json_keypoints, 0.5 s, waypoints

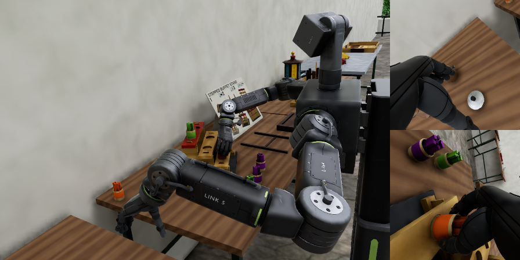R 480 -158 107, 33 23 -92, -58 81 -1, 36, tips 12 13 104, 18 61 105, 4 61 105, -10 55 102, -23 57 91. L 400 550 250, 0 0 -100, -100 0 0, 81, tips 13 10 103, 18 -89 104, 3 -90 105, -11 -90 102, -24 -88 86. Base. Camera -9 1044 728, 43 -83 -36, -90 -42 -9
{"right": {"points": [440.8, -185.5, 216.9, 496.5, -180.8, 107.1, 464.1, -135.8, 106.6], "thumb": [12.0, 12.7, 104.5], "index": [18.1, 60.9, 105.1], "middle": [3.6, 60.7, 105.0], "ring": [-10.2, 54.8, 102.3], "little": [-23.2, 56.5, 91.5]}, "left": {"points": [400.5, 550.2, 370.3, 350.0, 550.2, 250.5, 450.6, 550.3, 250.2], "thumb": [12.7, 10.3, 103.3], "index": [17.7, -89.0, 104.3], "middle": [3.3, -89.5, 105.2], "ring": [-10.5, -90.1, 102.1], "little": [-23.6, -87.9, 85.7]}, "base": [0.0, 0.0, 0.000]}

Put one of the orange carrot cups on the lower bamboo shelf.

{"right": {"points": [440.5, -185.8, 225.6, 500.8, -187.4, 116.0, 459.4, -130.0, 115.3], "thumb": [12.0, 4.3, 104.5], "index": [18.1, 71.7, 105.3], "middle": [3.6, 71.5, 105.1], "ring": [-10.2, 67.7, 102.3], "little": [-23.2, 71.3, 91.4]}, "left": {"points": [400.4, 549.9, 370.5, 349.9, 550.0, 250.6, 450.5, 550.1, 250.5]}}
